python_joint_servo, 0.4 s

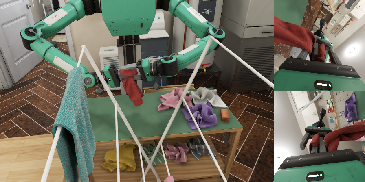R joints 71 43 -108 99 -130 -41 -63, 575 -31 1061, 24 95 21, -11 24 -97, 4. L joints 63 30 -78 85 -35 50 28, 574 -57 1060, -24 -95 -20, 35 -28 90, 67. Torso joints 739. Base. Camera 1498 -81 1531, -85 7 -53, 10 99 -4
right.servo_j([1.241, 0.754, -1.877, 1.727, -2.274, -0.717, -1.099])
right.gripper.move(0.004)
left.servo_j([1.094, 0.515, -1.365, 1.491, -0.607, 0.874, 0.487])
left.gripper.move(0.067)
torso.move(0.739)
base.move(0.000, 0.000, 0.000)

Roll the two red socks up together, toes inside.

right.servo_j([1.272, 0.748, -1.921, 1.730, -2.232, -0.733, -0.880])
right.gripper.move(0.000)
left.servo_j([1.058, 0.504, -1.310, 1.493, -0.673, 0.887, 0.267])
left.gripper.move(0.063)
